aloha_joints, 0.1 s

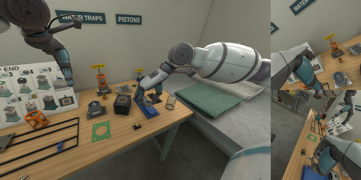R joints -23 89 72 133 111 -64 -22, 508 -305 113, 1 1 -100, 45 89 1, 30, tips 22 32 153, 30 82 154, 6 82 155. L joints 136 29 -73 110 68 -100 76, 717 -21 251, 0 0 -100, -100 0 0, 119, tips 22 14 152, 30 -130 154, 6 -130 154. Torso joints 269. Base. Camera 254 -51 418, 69 -48 -55, -57 -82 0
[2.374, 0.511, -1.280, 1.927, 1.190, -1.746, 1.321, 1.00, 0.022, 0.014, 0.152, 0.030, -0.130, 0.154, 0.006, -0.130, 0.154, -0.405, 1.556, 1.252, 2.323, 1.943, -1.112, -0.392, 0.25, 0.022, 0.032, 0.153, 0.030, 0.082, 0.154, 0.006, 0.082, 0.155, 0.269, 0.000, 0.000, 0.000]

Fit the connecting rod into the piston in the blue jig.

[2.373, 0.511, -1.281, 1.926, 1.189, -1.745, 1.319, 1.00, 0.022, 0.014, 0.152, 0.030, -0.130, 0.154, 0.006, -0.130, 0.154, -0.418, 1.493, 1.220, 2.320, 1.938, -1.136, -0.479, 0.13, 0.025, 0.059, 0.145, 0.030, 0.066, 0.149, 0.007, 0.072, 0.151, 0.269, 0.000, 0.000, 0.000]
